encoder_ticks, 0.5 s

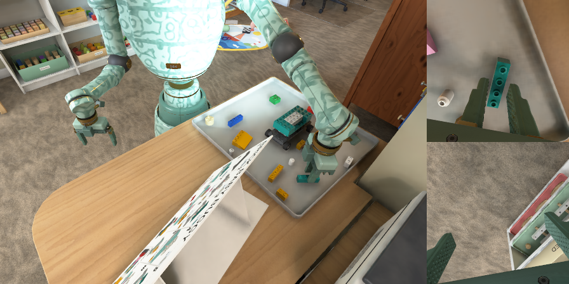R joints 6 -2 11 103 136 124 126, 372 -294 669, 0 0 -100, 0 100 0, 110. L joints 72 29 -34 29 77 -105 -67, 615 455 819, 0 0 -100, 100 1 0, 24. Torso joints 293. Base. Camera 1057 169 1440, -67 0 -74, -2 100 1
2116,2030,2173,3218,3596,3453,3479,110,2865,2382,1656,2377,2919,855,1282,24,293,0,0,2048

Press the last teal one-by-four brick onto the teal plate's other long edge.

2116,2030,2173,3218,3596,3454,3479,110,2862,2379,1655,2372,2914,868,1275,0,293,0,0,2048
